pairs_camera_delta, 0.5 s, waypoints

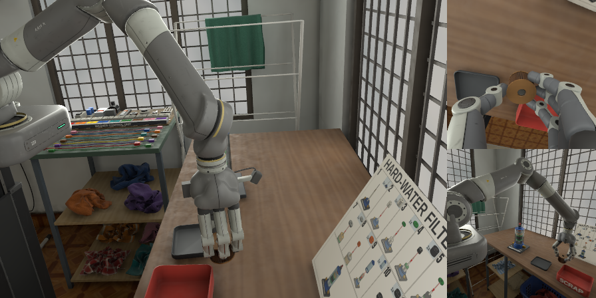R -8 199 850, 8 92 38, 19 36 -91, 52, tips 0 -38 175, 30 21 178, 0 36 178, -30 21 178. Base. Camera 1437, -8 -92 -38

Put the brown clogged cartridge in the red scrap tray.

position x=-88 y=+38 z=-103 rotation rx=+0.8 ry=+12.2 rz=+5.5 grip=-15 thumb thumb_x=+0 thumb_y=+10 thumb_z=-2 index index_x=+0 index_y=-5 index_z=-1 middle middle_x=+0 middle_y=-4 middle_z=-1 ring ring_x=+0 ring_y=-5 ring_z=-1 | base forward=+0 left=+0 turn_left=+0.0
